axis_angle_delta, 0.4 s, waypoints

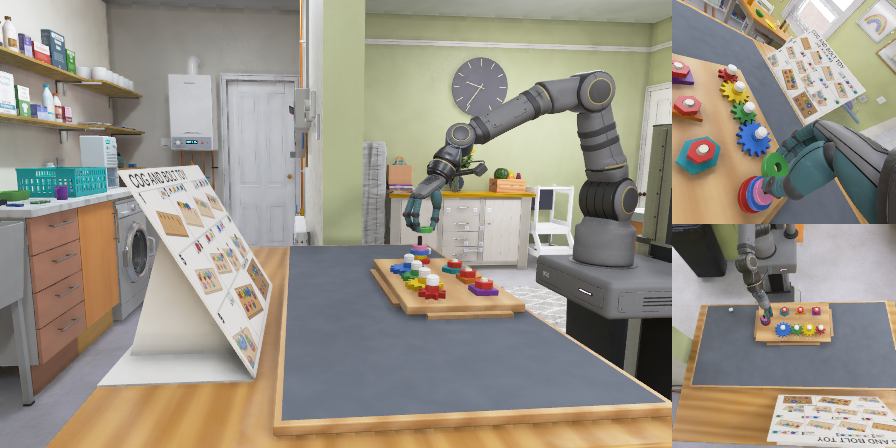R 536 67 120, 0 0 -100, 92 40 0, 30, tips 13 17 105, 18 59 105, 3 60 105. Base. Camera 826 1019 265, -10 -98 -14, -100 10 1

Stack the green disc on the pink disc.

position: 0.1 -2.2 -0.5; rotation: -0.16 0.07 0.98 0.8; gripper: 1.6; thumb: 0.1 1.3 -0.3; index: 0.0 -0.9 -0.2; middle: 0.0 -0.5 -0.1
base: 0.0 0.0 0.0
